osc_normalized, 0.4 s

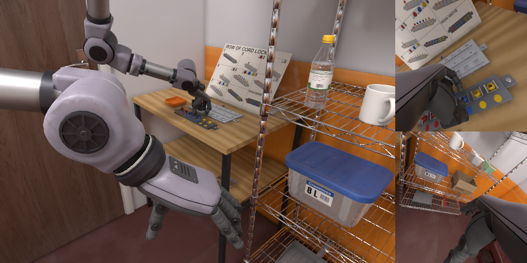R 167 -271 969, 0 0 -100, 100 0 0, 96, tips 15 -12 123, 26 105 124, 5 106 125, -16 106 122, -40 102 103. L 315 466 823, -17 -9 -98, -77 -61 19, 7, tips 15 -31 108, 22 -62 110, 5 -44 74, -11 -40 65, -27 -38 59. Base. Camera 131 -546 1273, 15 88 -45, 98 -17 -1

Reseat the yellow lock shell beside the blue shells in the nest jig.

[0.000, 0.000, 0.000, 0.000, 0.000, 0.000, -1.00, 0.000, 0.000, 0.000, 0.000, 0.000, 0.000, 0.000, 0.000, 0.000, 0.000, 0.000, 0.000, 0.000, 0.000, 0.000, -0.002, -0.001, 0.074, 0.000, 0.000, 0.000, 0.87, 0.000, 0.000, 0.000, 0.000, 0.000, 0.000, 0.000, 0.000, 0.000, 0.000, 0.000, 0.000, 0.000, 0.000, 0.000, 0.000, 0.000, 0.000]
